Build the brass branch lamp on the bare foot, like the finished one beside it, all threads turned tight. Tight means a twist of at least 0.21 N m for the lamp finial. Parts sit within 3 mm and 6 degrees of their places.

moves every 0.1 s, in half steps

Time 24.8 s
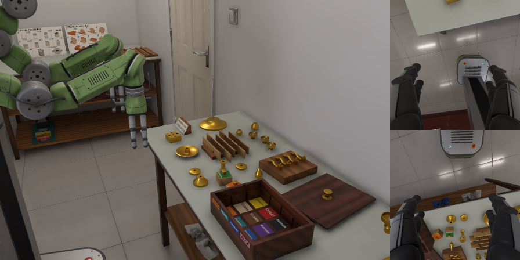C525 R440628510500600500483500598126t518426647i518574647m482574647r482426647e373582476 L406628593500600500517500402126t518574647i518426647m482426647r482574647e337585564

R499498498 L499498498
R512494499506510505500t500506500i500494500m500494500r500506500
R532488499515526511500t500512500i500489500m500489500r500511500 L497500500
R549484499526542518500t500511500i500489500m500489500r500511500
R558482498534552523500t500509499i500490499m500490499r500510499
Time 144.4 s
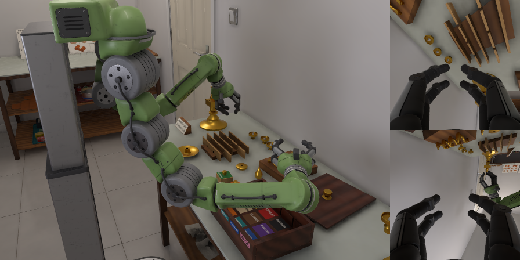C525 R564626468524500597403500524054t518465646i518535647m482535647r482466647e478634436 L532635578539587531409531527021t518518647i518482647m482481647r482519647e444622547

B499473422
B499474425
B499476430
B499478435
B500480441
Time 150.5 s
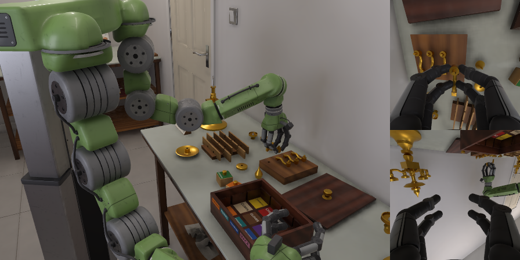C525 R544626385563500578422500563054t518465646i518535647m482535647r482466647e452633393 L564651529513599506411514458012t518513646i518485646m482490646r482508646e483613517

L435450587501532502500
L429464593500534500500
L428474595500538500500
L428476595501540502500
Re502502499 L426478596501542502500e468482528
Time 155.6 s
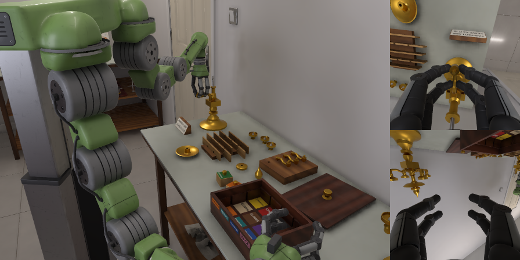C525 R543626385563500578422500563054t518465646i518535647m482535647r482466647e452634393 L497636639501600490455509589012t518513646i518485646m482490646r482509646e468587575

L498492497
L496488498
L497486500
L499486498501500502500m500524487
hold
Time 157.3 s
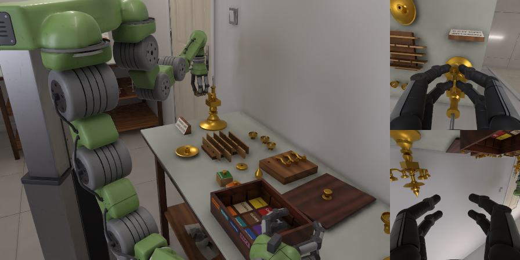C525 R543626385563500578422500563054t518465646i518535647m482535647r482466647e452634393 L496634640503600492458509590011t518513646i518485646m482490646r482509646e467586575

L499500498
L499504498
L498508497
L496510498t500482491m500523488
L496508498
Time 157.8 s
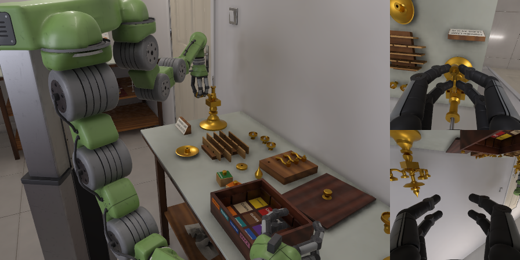C525 R543626385563500578422500563054t518465646i518535647m482535647r482466647e452634393 L496636640503600492458509590011t518513646i518485646m482490646r482509646e467588574

hold
L499500498
hold
hold
L499504498
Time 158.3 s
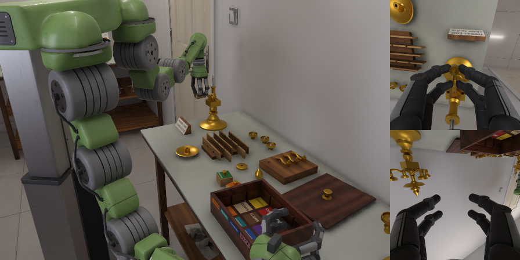C525 R543626385563500578422500563054t518465646i518535647m482535647r482466647e452634393 L497637640503600492458509590011t518513646i518485646m482490646r482509646e467588574

L499510498
L498514497
L496516498
L497514500
L499510498
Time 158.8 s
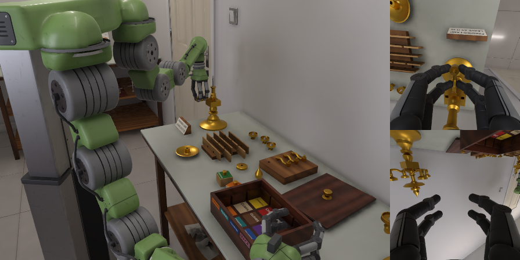C525 R544626385563500578422500563054t518465646i518535647m482535647r482466647e452634393 L497642640503600491458509590011t518513646i518485646m482490646r482509646e467591574

L498504497
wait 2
Lt500491496i500513495m500512495r500488495
Lt501500500i500501500m500501500r500499500
L498496497t500501500i500499500m500499500r500501500
L496492498t500501500i500499500m500499500r500501500
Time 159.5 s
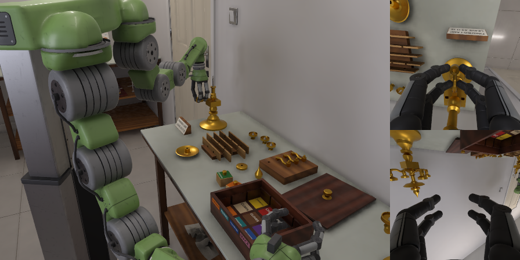C525 R543626385563500578422500563054t518465646i518535647m482535647r482466647e452634393 L497642640503600492458509590015t519515646i518483646m482489646r482511647e467591574

L497482500t500501499i500498499m500498499r500501499
L499468496t500502499i500498499m500497499r500502499
L512450479500494500500t500508500i500492500m500489500r500512499
L528442457500488500500i500493501m500490501r500512500
L550460429499480498500i500496501m500492501
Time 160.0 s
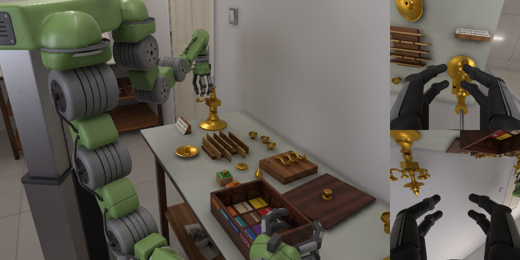C525 R543626385563500578422501563054t518465646i518535647m482535647r482466647e452634393 L501631634504600493452508588030t519522646i518477646m482479646r482521646e468586571

L563488407499470498500
L569508398499464498500
L572514398499460498500
L572518398499458498500
L572520398498458497500e507520435
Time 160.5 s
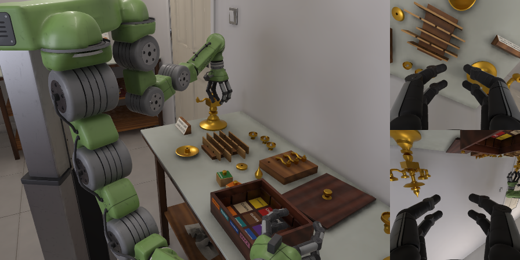C525 R544626385563500578422500563054t518465646i518535647m482535647r482466647e452634393 L520634607507600495425509566031t519523646i518476646m482477646r482523646e470589552

Re500504500 L570520399498456497500e509532444
Re500500500 L570520399498454497500e512538449
Re502496499 L572520398498454497500e513538453
L571520397498454497500e513528453
L570518399498454497500e513516456
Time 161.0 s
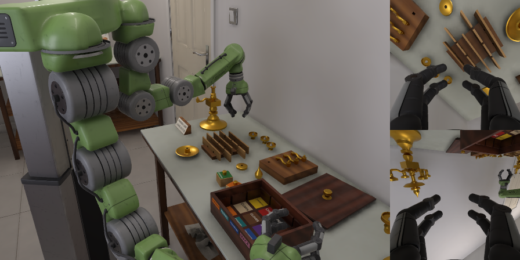C525 R543626385563500578422500563054t518465646i518535647m482535647r482466647e452634393 L539640580511599499405511529031t519523646i518476646m482477646r482523646e473597537

Re502500499 L569518401498454497500e519520461
L570518399498454497500e523516464
L570522399498454497500e526508464
L570522402499456498500e529502464
L568524403499458498500e533500466
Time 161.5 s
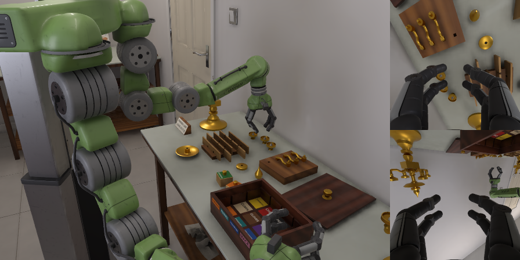C525 R543626385563500578422500563054t518465646i518535647m482535647r482466647e452634393 L558645553512599503401512488031t519523646i518476646m482477646r482523646e479600527

L568528403499460496500e539500469
L565534409499462496500e539500469
Re502498499 L557536422498468497500e540504473
L546536434499474498500
L533534454500482497500
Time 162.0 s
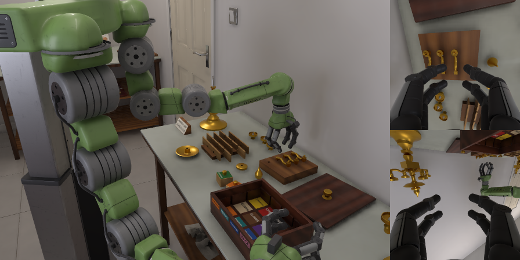C525 R544626385563500578422500563054t518465646i518535647m482535647r482466647e452634393 L574655531511599507410513459031t519523646i518476646m482477646r482523646e489600519

L520530470500488497500
L509520486499494498500
L504508495499496498500
hold
hold
hold
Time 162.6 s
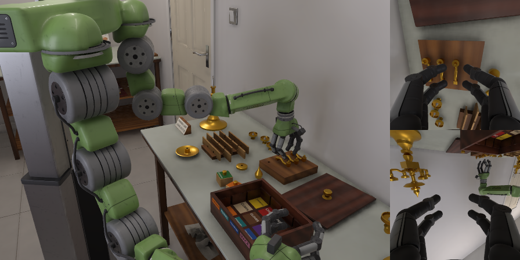C525 R543626385563500578422500563054t518465646i518535647m482535647r482466647e452634393 L576659528512599507412514454031t519523646i518476646m482477646r482523646e492601518

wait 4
L498500504
hold
hold
hold
L501516504t500496500i500505500m500504500r500495500
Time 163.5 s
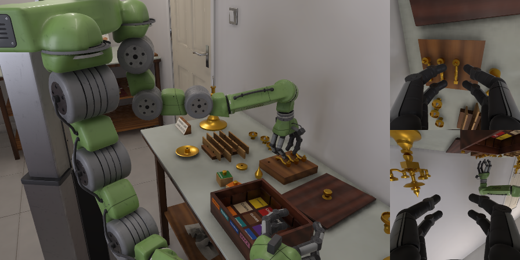C525 R543626385563500578422500563054t518465646i518535647m482535647r482466647e452634393 L576659528512599507412514455031t519523646i518476646m482477646r482523646e492601518

L503532508499498498500
L502540506m500504500
L500538503500498500500t500497499i500506498m500506498r500494498
L498530501t500499500i500501500m500501500r500499500
L497520500t500496499i500506498m500506498r500493498
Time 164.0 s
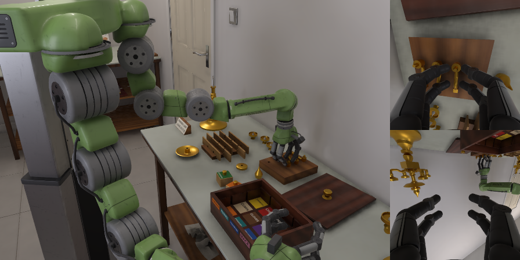C525 R543626385563500578422500563054t518465646i518535647m482535647r482466647e452634393 L577668530512599507413513453019t519518646i518483645m482483645r482517646e493604518

Lt500490497i500514495m500514495r500486495
L497508500t500486494i500520491m500521491r500479491
Lt500503502i500495503m500493503r500507503
Li500494503m500487505r500512504
Lt499504502i500493502m500485505r500513504
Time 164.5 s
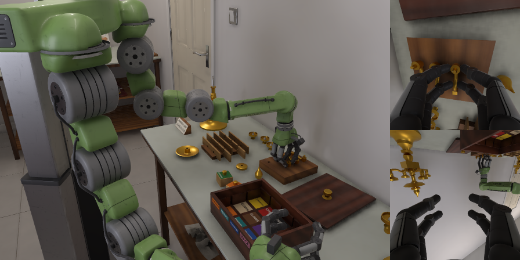C525 R543626385563500578422500563054t518465646i518535647m482535647r482466647e452634393 L577670529512599507413514453018t519518647i518483647m482486645r482515646e493605518

Li500495501m500494502r500506502
Lt500501500i500499500m500499500r500501500
Li500501499r500499499
Lt500497500i500504499m500504499r500496499
Lt500495500i500506500m500506500r500495500
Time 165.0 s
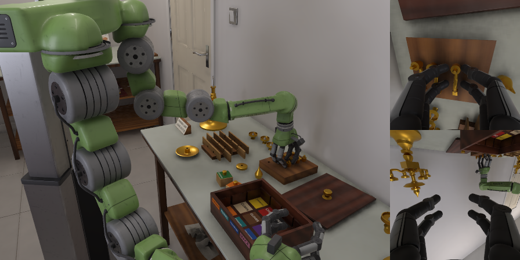C525 R543626385563500578422500563054t518465646i518535647m482535647r482466647e452634393 L577670529512599507413514453021t518518647i518481647m482481647r482519646e493605518

Lt500495500
Li500505500m500505500r500496500
Lt500500499i500500499m500505500r500495500
Li500500499m500505500r500495500
Lm500505500r500495500
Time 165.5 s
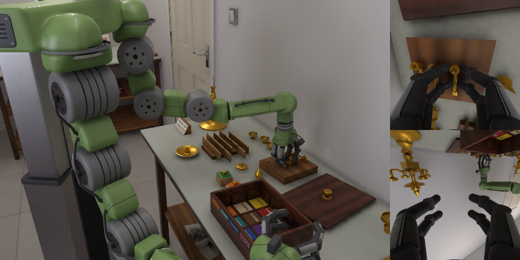C525 R543626385563500578422500563054t518465646i518535647m482535647r482466647e452634393 L577670529512599507413514453016t518516646i518483647m482489647r482512647e493605518

Li500502499m500501499r500499499
Lt500492498i500512496m500510495r500490495
Lt500486494i500521491m500520490r500480490
L498496501t500482492i500526488m500525486r500474486
L498482501m500524487
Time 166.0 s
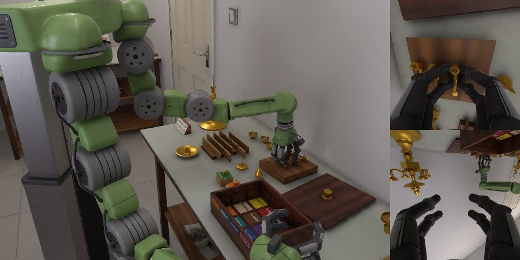C525 R543626385563500578422500563054t518465646i518535647m482535647r482466647e452634393 L577669529512599507413513453012t518514646i518486646m482491646r482510646e493605518

L498462501t500486494i500521491m500520490r500479490
L497432502t500489495i500517493m500516492r500482492
L493408510t500487494i500519491m500519491r500480490
L475410540t500485493i500522489m500521489r500477488
L454428573t500483492i500524488m500523487r500475486
